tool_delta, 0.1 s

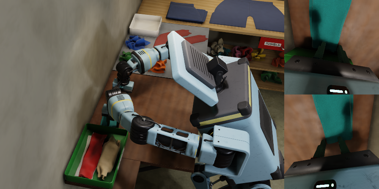R -78 1357 1482, -6 100 -3, -98 -5 20, 40. L -117 1359 1285, -5 100 4, 98 5 -19, 39. Base. Camera 1387, 2 67 75, 100 -3 0

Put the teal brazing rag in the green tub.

R499497509497500500500 L499503509503500501500 B500500500
